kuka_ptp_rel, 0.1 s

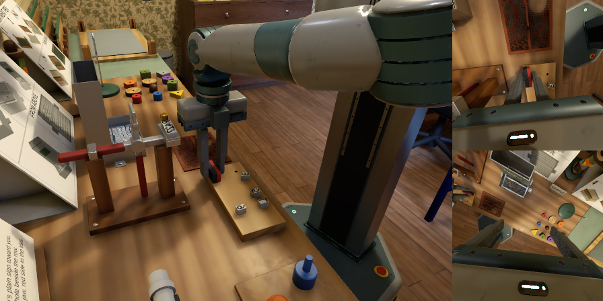R joints -11 121 18 118 -60 80 -147, 444 -444 347, 0 0 -100, 0 -100 0, 128. L joints 85 6 -103 102 -99 78 -9, 492 -74 40, 0 0 -100, -96 28 0, 26. Torso joints 711. Base. Camera 843 357 452, -56 -62 -55, -75 66 3

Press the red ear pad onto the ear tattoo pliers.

L: PTP_REL {A1 -0.01, A2 0.05, A3 0.00, A4 -0.01, A5 -0.01, A6 -0.01, A7 -0.06}
